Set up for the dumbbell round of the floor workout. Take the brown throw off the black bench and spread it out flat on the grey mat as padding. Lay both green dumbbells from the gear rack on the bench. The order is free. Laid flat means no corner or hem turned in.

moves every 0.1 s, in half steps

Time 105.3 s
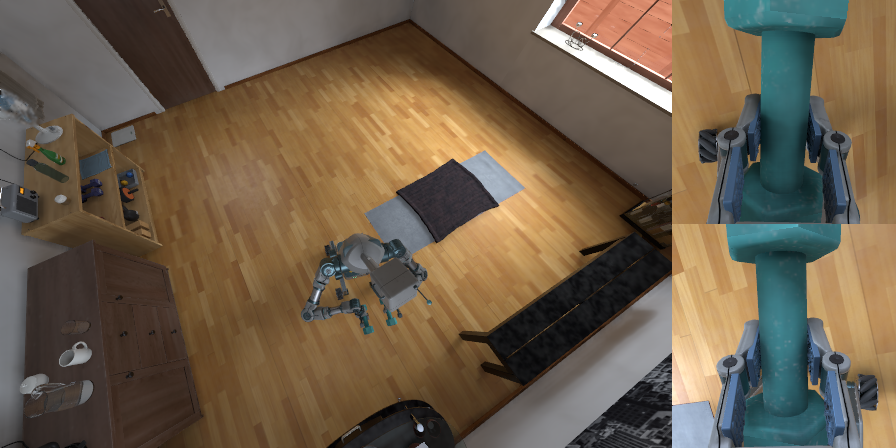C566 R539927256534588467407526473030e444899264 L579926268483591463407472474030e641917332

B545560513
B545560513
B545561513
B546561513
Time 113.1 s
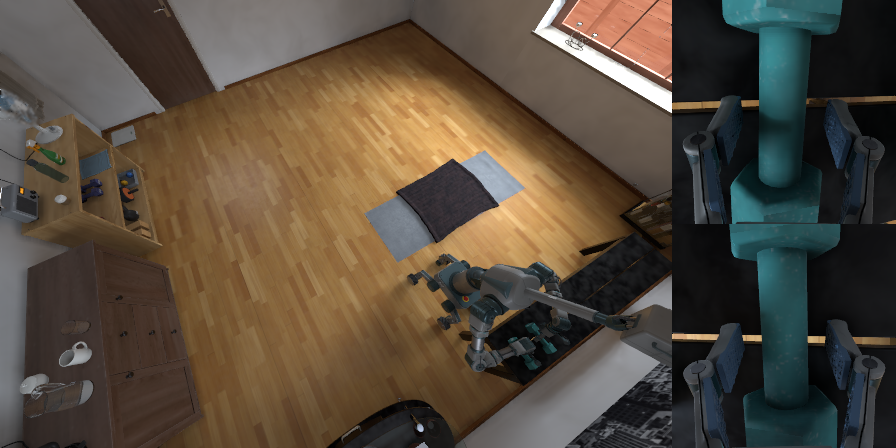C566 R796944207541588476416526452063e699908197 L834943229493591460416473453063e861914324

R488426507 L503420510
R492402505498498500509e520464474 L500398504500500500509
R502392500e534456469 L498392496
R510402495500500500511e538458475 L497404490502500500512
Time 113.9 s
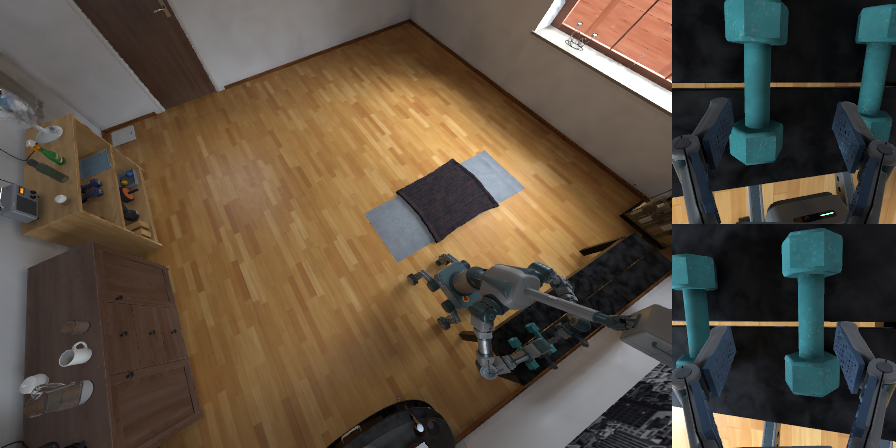C566 R797916207541588476416526452075e708897190 L834914228493592460416473453075e868904311

hold
hold
hold
hold
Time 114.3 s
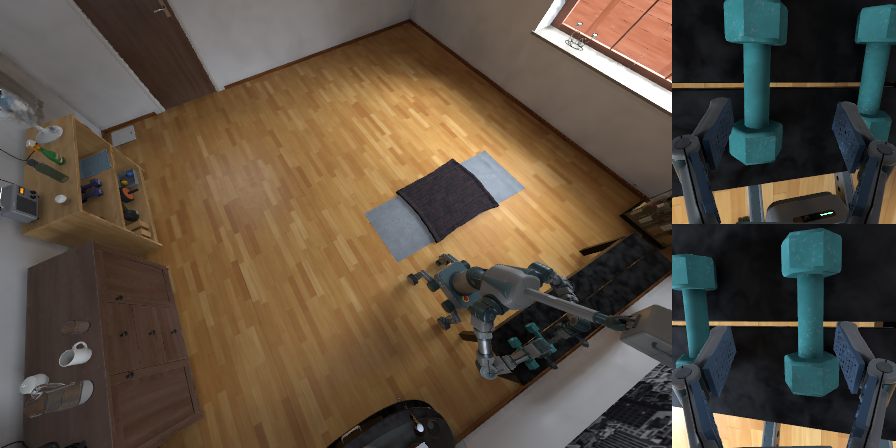C566 R797916207541588476416526452075e708897190 L834914228493592460416473453075e868904311

R498496498 L500496498
hold
L500496498
hold
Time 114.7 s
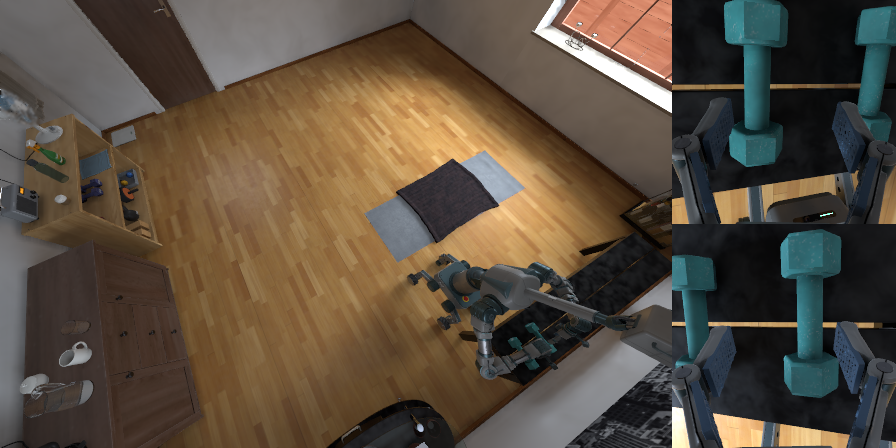C566 R797916207541588476416526452075e707897190 L834914227493592460416473453075e868904311

L498496500
hold
hold
R500496500
hold
R498496500
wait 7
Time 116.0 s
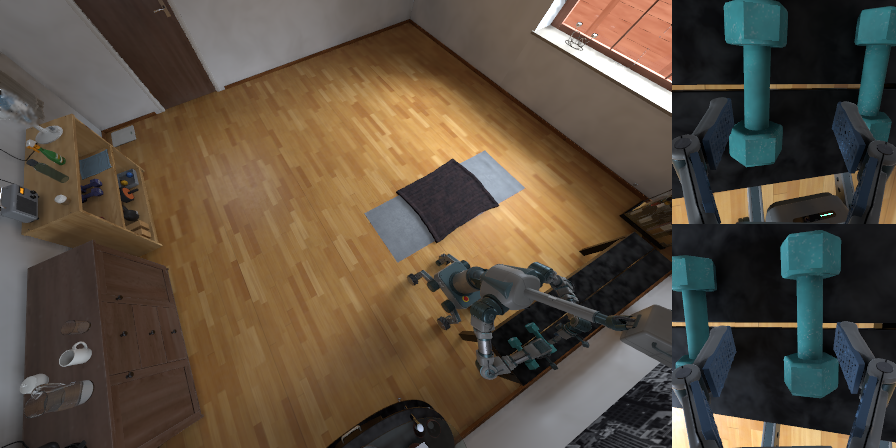C566 R797916207541588475416526452075e707897190 L834914227493592460416473453075e868904311

done
